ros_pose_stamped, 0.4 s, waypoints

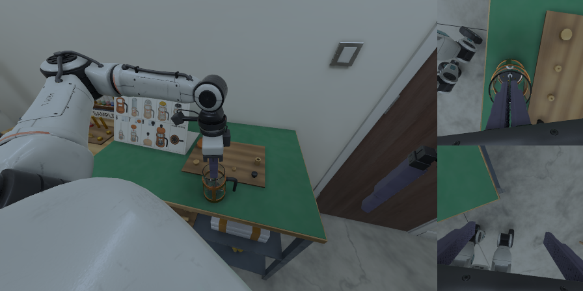R 421 -128 235, 0 0 -100, 0 -100 0, 128. L 348 272 121, 0 0 -100, 72 70 0, 4. Base. Head 42 40. Camera 132 56 492, 57 51 -64, 67 -74 0
right_pose: {position: {x: 0.4215, y: -0.1280, z: 0.2348}, orientation: {x: -1.000, y: 0.000, z: 0.000, w: 0.001}}
right_gripper: {position: 0.1280}
left_pose: {position: {x: 0.3475, y: 0.2720, z: 0.1212}, orientation: {x: -0.389, y: -0.921, z: -0.001, w: 0.000}}
left_gripper: {position: 0.0042}
base: {forward: 0.0000, left: 0.0000, turn_left: 0.000}
head: {pan: 0.736, tilt: 0.699}

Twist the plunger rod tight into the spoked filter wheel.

right_pose: {position: {x: 0.4220, y: -0.1275, z: 0.2347}, orientation: {x: -1.000, y: 0.000, z: 0.000, w: 0.000}}
left_pose: {position: {x: 0.3469, y: 0.2727, z: 0.1205}, orientation: {x: -0.206, y: -0.978, z: 0.000, w: 0.002}}
left_gripper: {position: 0.0172}
base: {forward: -0.0001, left: 0.0000, turn_left: 0.000}
head: {pan: 0.733, tilt: 0.700}
